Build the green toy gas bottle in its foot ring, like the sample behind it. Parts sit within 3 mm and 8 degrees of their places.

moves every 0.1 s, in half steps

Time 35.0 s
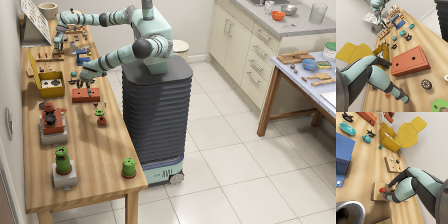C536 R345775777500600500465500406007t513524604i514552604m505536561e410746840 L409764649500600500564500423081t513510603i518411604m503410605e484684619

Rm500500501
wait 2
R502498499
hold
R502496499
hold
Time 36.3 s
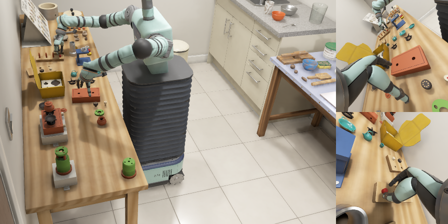C536 R345780775500600500465500406012t513522604i513556605m505536562e410748838 L409765649500600500564500423081t513510603i518411604m503410605e484684619

R502516500
R502502500
hold
Rt500503500i500499500
Rt500505500i500496500
hold
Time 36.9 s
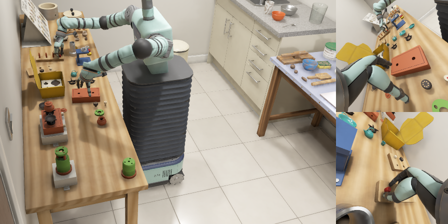C536 R345782775500600500465500406010t513524604i513556605m505536562e410750838 L409764649500600500564500423081t513510603i518411604m503410605e484684619

Rt500504500i500496500
Rt500504500i500496500
Rt500504500i500496500
Rt499504500i500496500
Rt500502499i500498499
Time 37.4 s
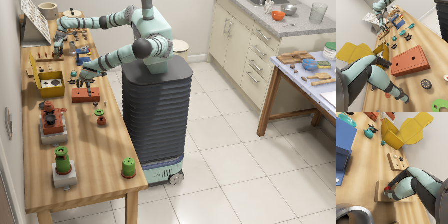C536 R345782775500600500465500406003t513528605i513551606m505536562e410750838 L409764649500600500564500423081t513510603i518411604m503410605e484684619

R502496500t500503499i500498499m500500498
R502488500t501505499i501496499
R502478499m500500497
R506466493
R512454484
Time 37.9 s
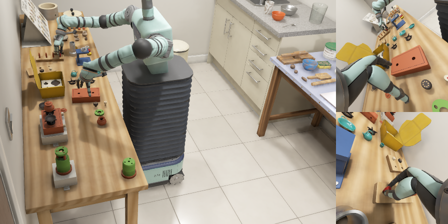C536 R345779774500600500465500406002t513529605i513551606m505537560e409748839 L409765649500600500564500423081t513510603i518411604m503410605e484684619

R528450460500498500500e485486492
R545450433e481490483
R555456417500498500500e477492476
R559464411500498500500e473494467
R559470409499496498500e471498460
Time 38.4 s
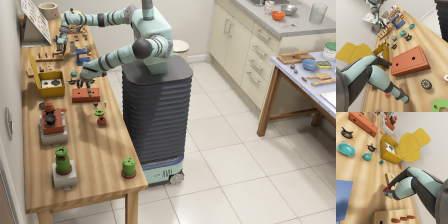C536 R357767756499600501467500406002t513529605i513551606m505537559e404744834 L409765649500600500564500423081t513510603i518411604m503410605e484684619

R559470411e470496454
R559470411498498500500e468496447
R559470411500496500500e467494440
R559470411
R559470411
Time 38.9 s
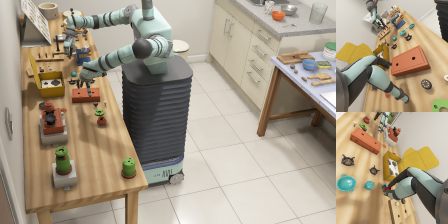C536 R373760731500600501469501405002t513529605i513551606m505537559e396742819 L409764649500600500564500423081t513510603i518411604m503410605e484684619

R556472415498498500500
R552472420498496501500
R542478436e485492437
R531484456e491498453
R517488480e496500474
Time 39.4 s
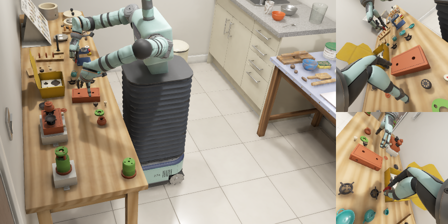C536 R385754712500600500471500404002t513529605i513551606m505537559e390738802 L409765649500600500564500423081t513510603i518411604m503410605e484684619

R507494496
hold
hold
hold
hold
R501498504
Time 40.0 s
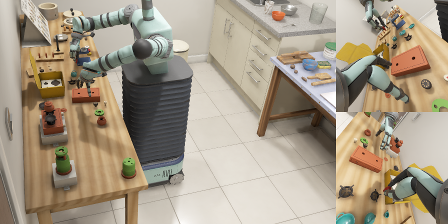C536 R386754711500600500471500404002t513529605i513551606m505537559e390738801 L409765649500600500564500423081t513510603i518411604m503410605e484685619

hold
R499498504
hold
hold
hold
B500502500
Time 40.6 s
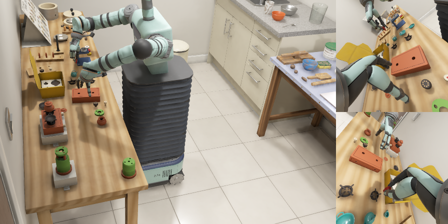C536 R385754711500600500471500404002t513529605i513551606m505537559e390739801 L409765649500600500564500423081t513510603i518411604m503410605e484685619

B500506500
B500512500
B500520500
R505496495 B499527500
B499533500
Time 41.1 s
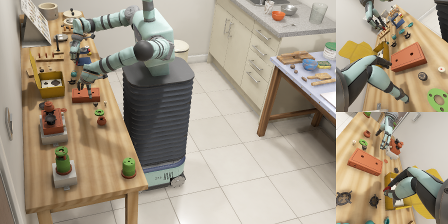C536 R388754704500600500471500404002t513529605i513551606m505537559e393739794 L411764642500600500564500423081t513510603i518411604m503410605e487685611

B499539500
B500544499
B500549499
B499554500
B499558500
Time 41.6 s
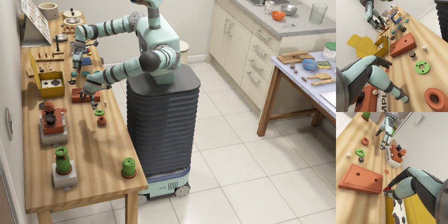C536 R396754681500600500471500404002t513529605i513551606m505537559e401739770 L419765618500600500564500423081t513510603i518411604m503410605e495685587

B499563500
B499566500
B499568500
B499570499
B499571499
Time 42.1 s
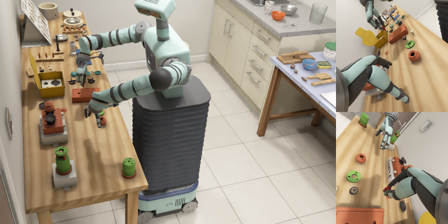C536 R407754649500600500471500404002t513529605i513551606m505537559e413739736 L430765587500600500564500423081t513510603i518411604m503410605e507685553

B499572500
B499572500
B499572500
B498570500
B498568499
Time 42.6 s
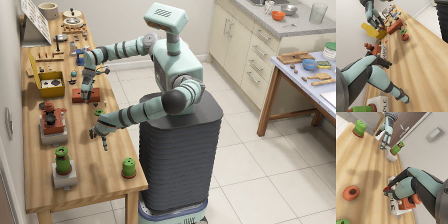C536 R421754608500600500471500404002t513529605i513551606m505537559e426739699 L444765545500600500564500423081t513510603i518411604m503410605e520685515

B499566499
B500563500
B499559500
B499555500
B499550500
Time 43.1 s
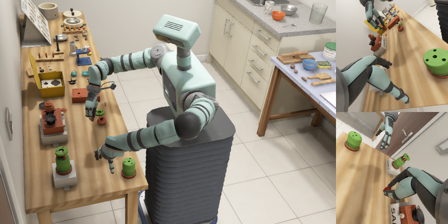C536 R432754576500600500470500404002t513529605i513551606m505537559e437739667 L455765514500600500564500423081t513510603i518411604m503410605e530684484

B499544499
B499539499
B500533500
B500527500
B500521500
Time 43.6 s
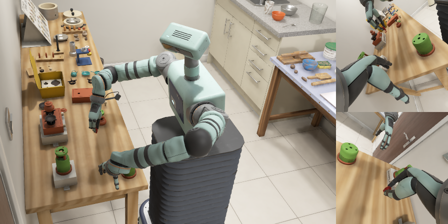C536 R438754558500600500470500405002t513529605i513551606m505537559e443739648 L461765495500600500563500423081t513510603i518411604m503410605e536684464

B500513500
B500506500
hold
hold
hold
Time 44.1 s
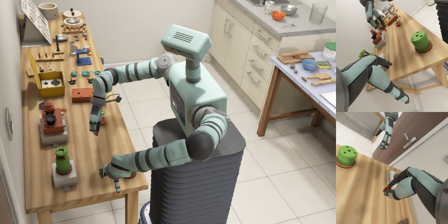C536 R439754555500600500470500405002t513529605i513551606m505537559e445739645 L462764492500600500563500423081t513510603i518411604m503410605e538684461

hold
R505498497
R517500490
R533502481500498500500
R550504471500496500500
